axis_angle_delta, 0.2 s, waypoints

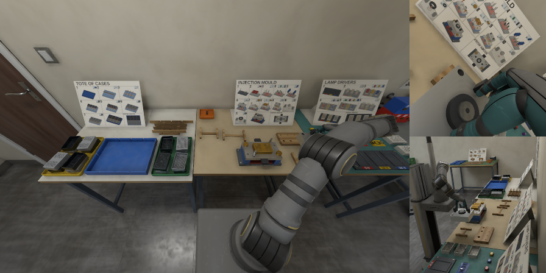R 447 -396 181, 0 -1 -100, 100 4 0, 38, tips 15 6 107, 13 78 107, 5 37 63. Base. Head 0 48. Camera 19 157 675, 67 0 -74, 0 -100 0

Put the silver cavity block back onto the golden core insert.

position: 0.1 2.1 2.9; rotation: 0.00 0.00 1.00 8.0; gripper: 8.1; thumb: 0.0 -4.1 -1.7; index: 0.0 3.9 -2.4; middle: 0.0 -0.1 -0.1
base: 0.0 0.0 0.0
head: 0.1 0.1
